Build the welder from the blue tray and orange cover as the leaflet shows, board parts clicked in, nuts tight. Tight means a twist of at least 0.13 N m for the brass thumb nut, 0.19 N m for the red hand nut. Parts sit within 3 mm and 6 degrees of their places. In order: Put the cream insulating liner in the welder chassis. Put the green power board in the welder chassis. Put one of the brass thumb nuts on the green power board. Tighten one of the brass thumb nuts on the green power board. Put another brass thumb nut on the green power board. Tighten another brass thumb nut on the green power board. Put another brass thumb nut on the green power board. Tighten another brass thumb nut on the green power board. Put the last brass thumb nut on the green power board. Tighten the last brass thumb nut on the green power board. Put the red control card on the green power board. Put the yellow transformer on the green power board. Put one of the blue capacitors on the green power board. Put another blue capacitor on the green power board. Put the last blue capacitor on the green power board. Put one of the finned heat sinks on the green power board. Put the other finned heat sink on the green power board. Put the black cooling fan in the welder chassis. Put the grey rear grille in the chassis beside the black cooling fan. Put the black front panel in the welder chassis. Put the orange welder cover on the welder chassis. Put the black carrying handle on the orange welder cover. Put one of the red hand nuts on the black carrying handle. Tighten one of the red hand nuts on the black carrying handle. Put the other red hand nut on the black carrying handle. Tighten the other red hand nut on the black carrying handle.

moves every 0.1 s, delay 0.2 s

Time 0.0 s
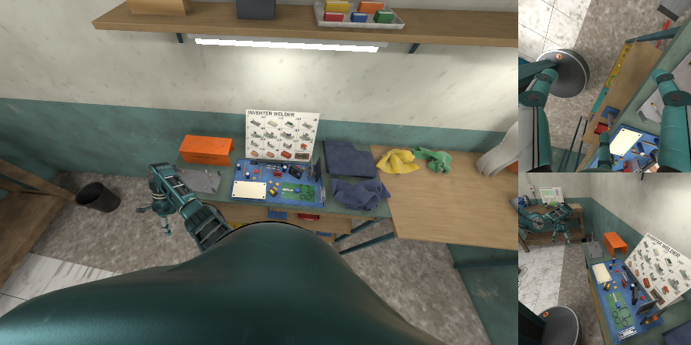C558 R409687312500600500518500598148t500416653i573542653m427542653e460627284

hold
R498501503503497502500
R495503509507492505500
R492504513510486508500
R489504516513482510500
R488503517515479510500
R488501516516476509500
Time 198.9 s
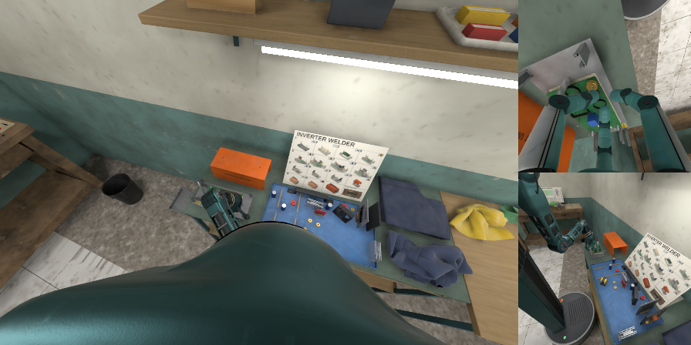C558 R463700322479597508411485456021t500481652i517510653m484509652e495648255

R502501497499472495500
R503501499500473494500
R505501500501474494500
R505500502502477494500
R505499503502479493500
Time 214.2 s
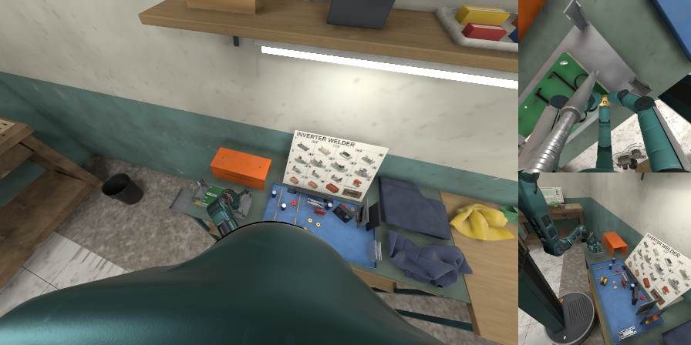C558 R468705325509599505499505400010t500488648i512507652m488507650e499649249

R500502501499520500500i463478465m534480469
R501502500499517500500
hold
hold
R501502500
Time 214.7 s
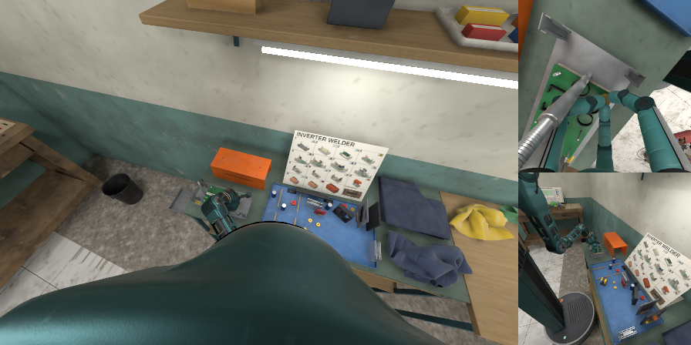C558 R468705325510599503470506405007t500492646i513507652m489506650e496649253

hold
R501500501500500500500i462478464m533481471
hold
hold
hold
R501501501t500513492i475485482m521488485
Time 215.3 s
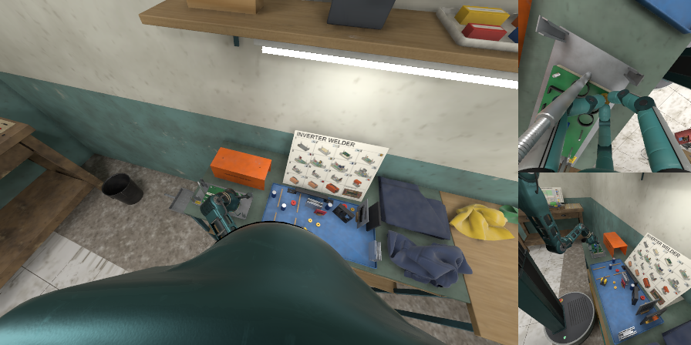C558 R468705325510599504469507405007t500491647i512507652m490506650e496649253

Rt500502499i495497498m504498498
Rt500500499i501500500m499500500
hold
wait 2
R501502501499492500500t500500501
R502502501499484500500i498499499m503499499
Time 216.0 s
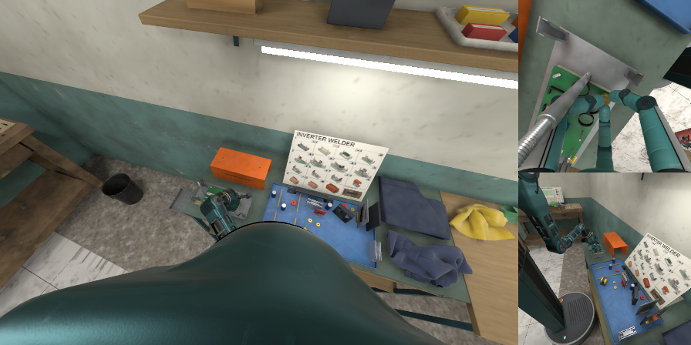C558 R468705325510599503469506405010t500491646i514508653m487507651e496649253

R502502500499480500500t500499501i497498499
R501503500500481500500t500493505i492496497m505497498
R501503500500488500500t500505499i478487486m521488487
Rt500516491i466481472m533481473
Rt500520486i464479467m537479467
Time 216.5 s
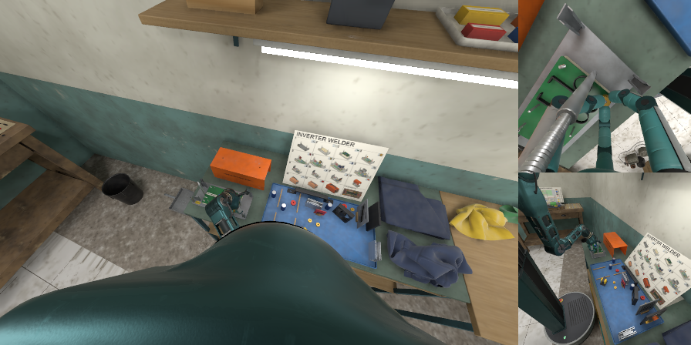C558 R468705325509599505494506400010t500492646i514508652m486508651e499649250

R500504501499501500500t500520486i468481471m534480470
R500505502499508500500t500521485i468481470
R500505502500516500500
R500505502500520500500
R500505502500520500500
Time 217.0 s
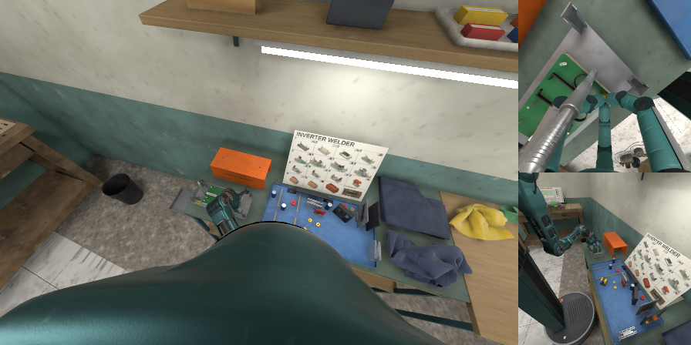C558 R468705325509600504493505400005t500491648i509505649m489506649e498649250

R500505502500513499500
hold
hold
R500501501500500500500
hold
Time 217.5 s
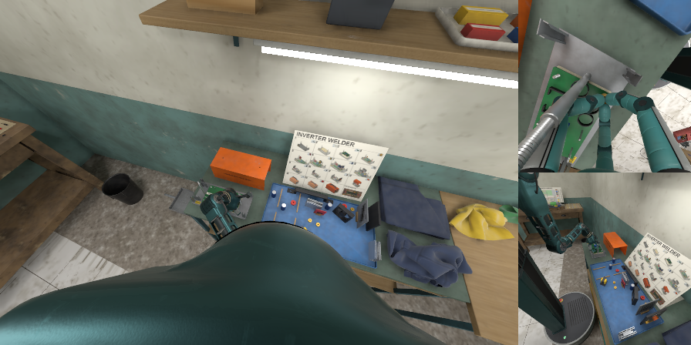C558 R468705325510599502469505405005t500491648i509505649m489506649e495649254

hold
hold
R500500500500500500500
hold
hold
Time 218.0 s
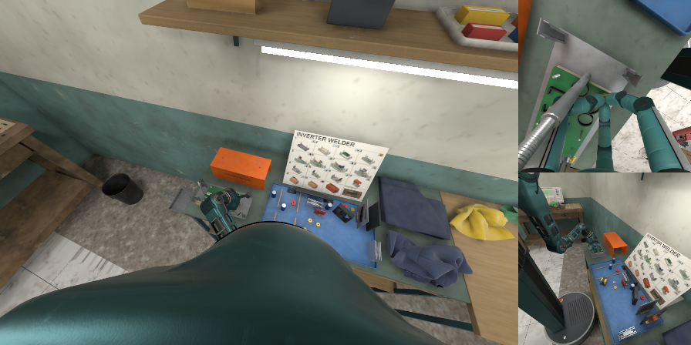C558 R468704325510599502469505405005t500491648i509505650m489506649e496649253

hold
Rm533481470
Rt500518487i471483474m530483475
Rt500507496i485491490m516491490
Rt500494503i502501501m500500501
Rt500490504i507504503m494503503
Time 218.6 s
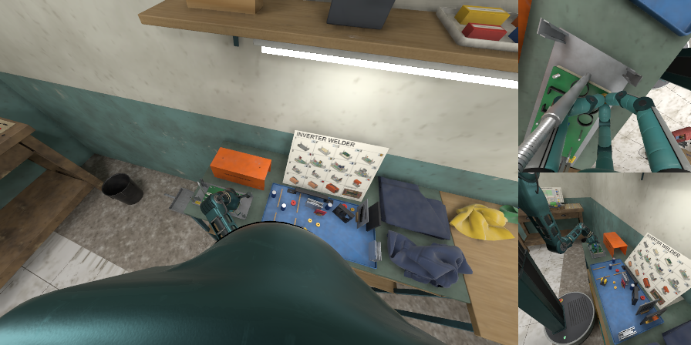C558 R468704325510599502469505405005t500491648i509505650m489506649e496649253

Rt500489504i509505503m493504503
Rt500490504m493504503
Rt500496502i503502501
Rt500501500m500500501
R500500500500498500500m501499500
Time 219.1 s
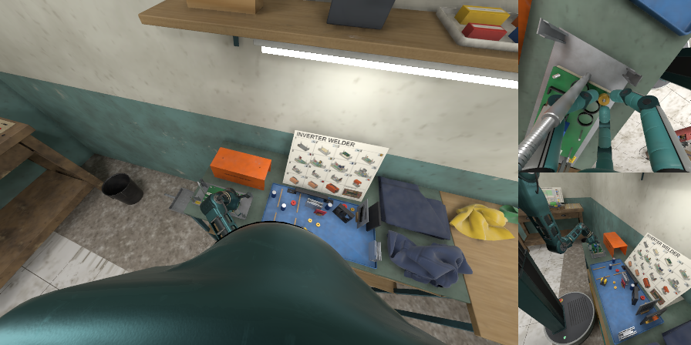C558 R468705324510599502469505405023t500479653i517510652m483510653e496649253

R500503500500492500500
R500504500501484500500
R500503500501480500500
R501502500500482500500t500504500i497498500m503498500
R501501499500489500500t500505500i495497500m504498500
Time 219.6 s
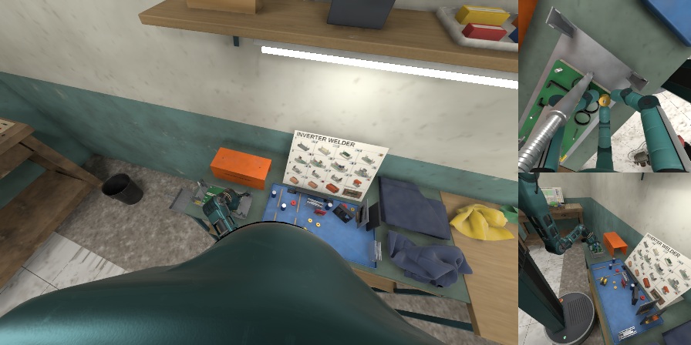C558 R468705325510599504485505401021t500481653i517510653m484509652e497649251

Rt500505500m499500500
Rt500501500i495497500
Rt500508496i490494494m510494495
Rt500521488i475486482m526485483
Rt500531479i464479467m537478468
Rt500526484i470483476m531482476
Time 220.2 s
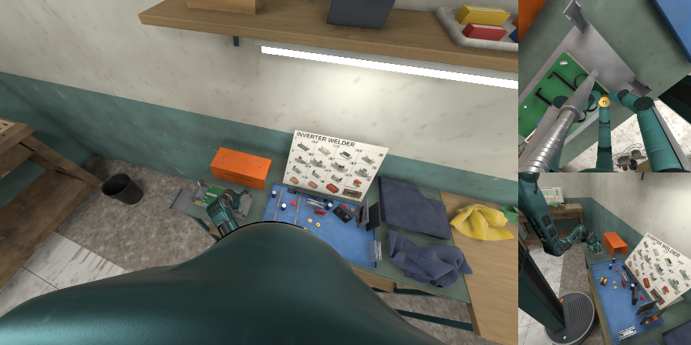C558 R469706325509599505499506400014t500485653i513507653m486508652e499649249

R500500500500502500500t500524486i473484479m528483479
R500500500500510500500t500525484i471483476m530482476
R500500500500517500500t500526483i470483475m531482475
R500500500500520500500t500529481i467481471m534480471
R500500500500519500500t500531478i464479466m537478467
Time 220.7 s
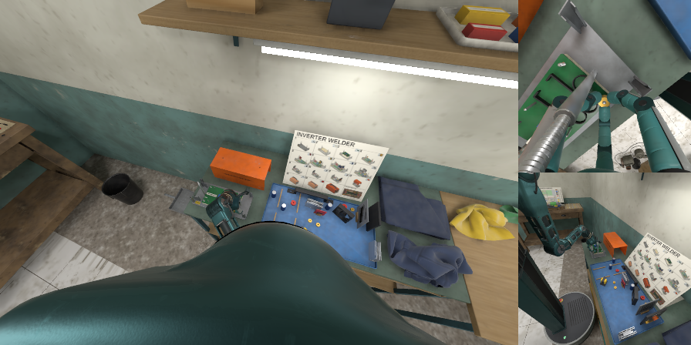C558 R468706325509599505492505400011t500486652i512507652m488507651e499649250

R500499500500512500500m536479467
Rt500532478m536478467
hold
hold
hold
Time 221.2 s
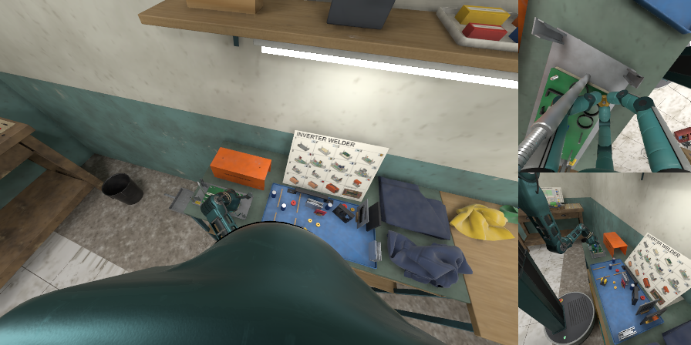C558 R468706324510599502468505405011t500486652i511506651m488507651e496649253

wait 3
Rt500524486i473484479m528483479
Rt500507496i491495495m509494495
Rt500499500i501500500m500500501
Rt500499500m499500500
Rt500499500i501501500m499501500
R500500501
Ri500500499
Rt500500499m500500499
hold
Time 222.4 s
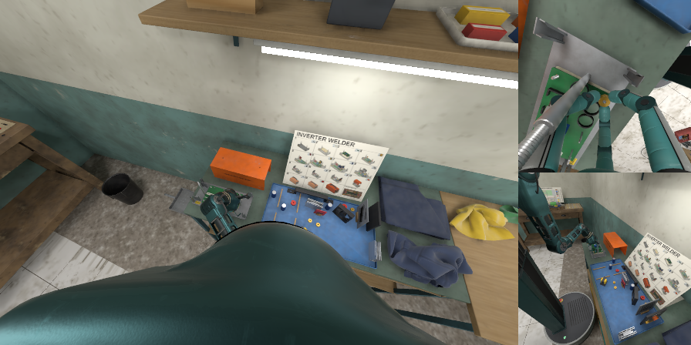C558 R468706325510599502468505406016t500483653i514508652m486508652e496649253

Rm500500499
hold
Ri499499499
hold
hold
Ri498499499
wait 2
R501501500500487500500
R501500500500477500500t500501501i501501501m500500502
R501499500500483500500t500503501i502501501m501499502
Rm498501501
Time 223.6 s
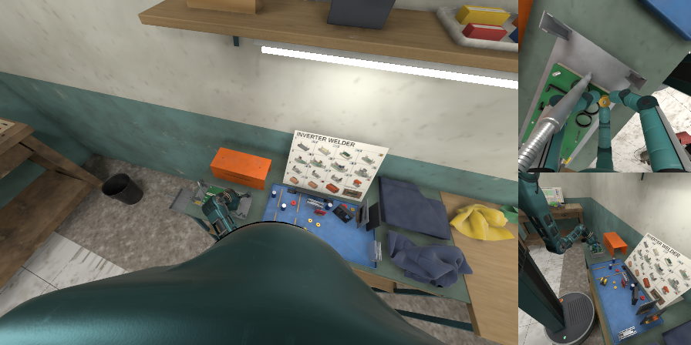C558 R469706325510599503480505402017t500483652i514508651m485508651e497649252

Rt500505500
Rt500506497i492495497m509495496
Rt500518489i476486485m525486485
Rt500528480i465480471m536479470
Rt500524484i471483477m531482476
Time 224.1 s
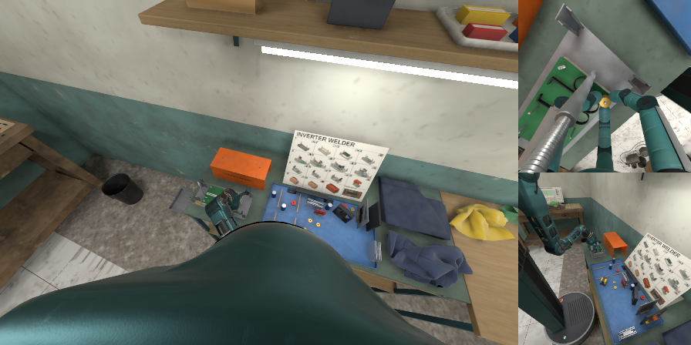C558 R469706325509599504490505401014t500486652i514508652m486508652e498649250

R500500499500501500500t500524484i471483476m531482475
R500500499500506500500t500527482i468481472m534480471
R500500499500512500500t500529479i465479468m537479467
R500500499500515500500
R500500499500514500500
R500499499500509500500
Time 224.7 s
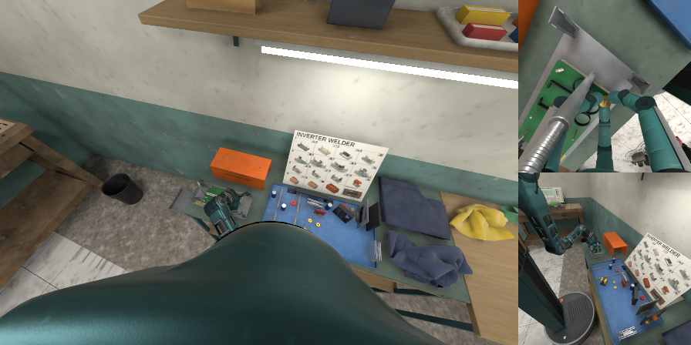C558 R469706325509600504481505402011t500488651i512507651m487507651e497649251

hold
hold
R500500500500501499500t500523485i473484478m530482477
Rt500508496i490494494m511493494
Rt500499500i500500501m500500501
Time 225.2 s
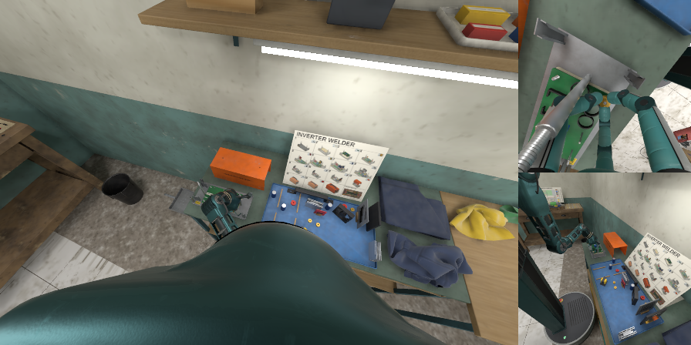C558 R469706325509600502469505405011t500487651i512507651m487508651e496649253

Rt500499500i501500500m499501500
Rt500499500i501501500m499501500
Rt500500499i500500499
hold
Rt500501499
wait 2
R500484500
R500467500t500499500i502501499m497501500
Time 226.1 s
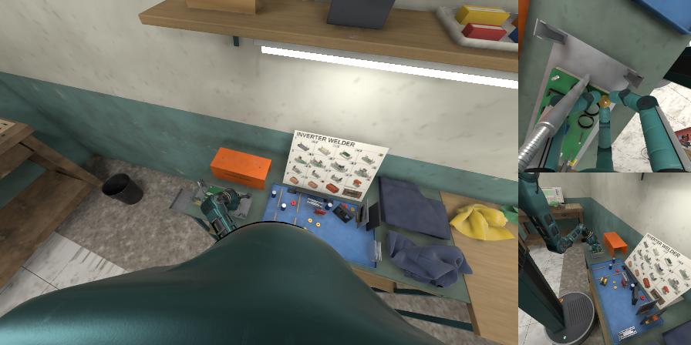C558 R469706325510599502468505405016t500484651i514508651m485509652e496649253

R500456500t500497500i502501500
R502451500t500496501i503502501m498501500
R508452499499501500500t500496501i503502502m498501501
R516458499499503500500
R525473498500509501500
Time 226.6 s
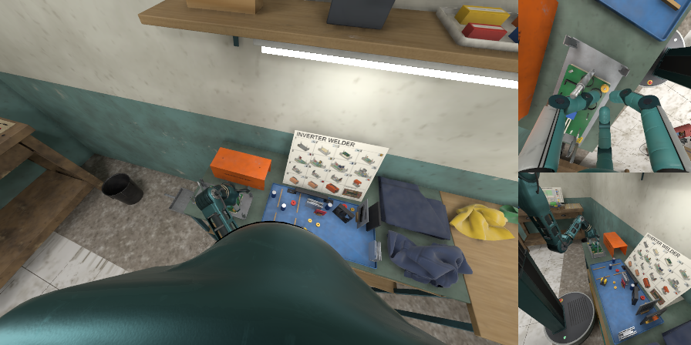C558 R469691325510599503468506405019t500483651i515509651m483510652e495648255

R532490496501515501500
R538504494501517501500t500499500
R543511494501518501500
R546514494501518501500
R546515494501518501500
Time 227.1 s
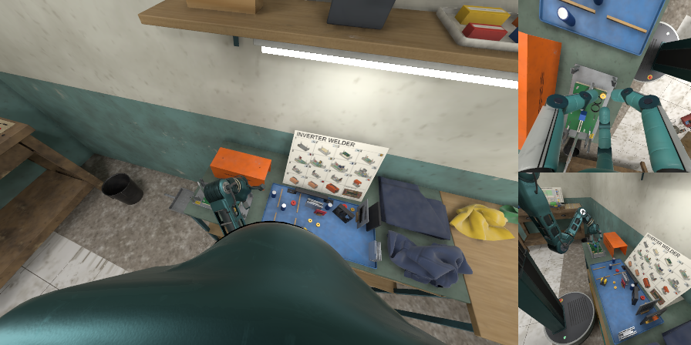C558 R483676323508600502450505414025t500479652i518510652m482510652e497649254

R546515494501518501500
R546515494501518501500
R546515494501518501500
R546515494501518500500
R546515495501518500500
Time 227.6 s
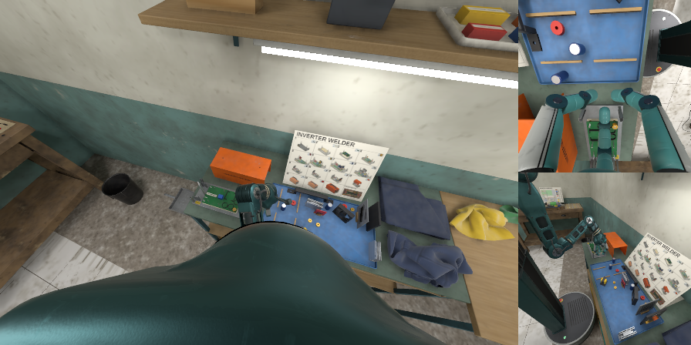C558 R509684320505600501423504436025t500479652i518510652m482510652e502649247

R546515494500518501500
R546515495500518501500
R546515495500518500500
R546515494500518500500
R545514495500518500500
